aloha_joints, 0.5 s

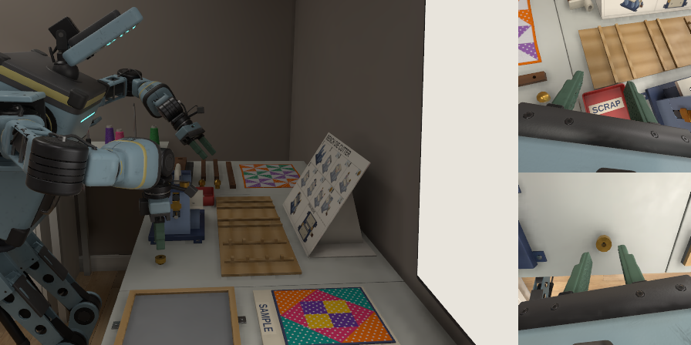R joints 115 65 -103 130 -100 80 56, 382 -278 64, 1 0 -100, 18 -98 0, 40. L joints 142 68 -124 131 55 -43 -126, 512 242 169, 63 -31 -71, -44 -90 -1, 61. Torso joints 408. Base. Camera 491 -1409 554, 12 96 -26, 99 -12 2
[2.476, 1.179, -2.160, 2.282, 0.955, -0.748, -2.207, 0.55, 2.012, 1.133, -1.790, 2.269, -1.740, 1.393, 0.970, 0.36, 0.408, 0.000, 0.000, 0.000]

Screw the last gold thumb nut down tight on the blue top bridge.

[2.482, 1.180, -2.159, 2.283, 0.961, -0.750, -2.210, 0.55, 1.945, 1.096, -1.868, 2.222, -1.846, 1.299, 0.988, 0.36, 0.407, 0.000, 0.000, 0.000]
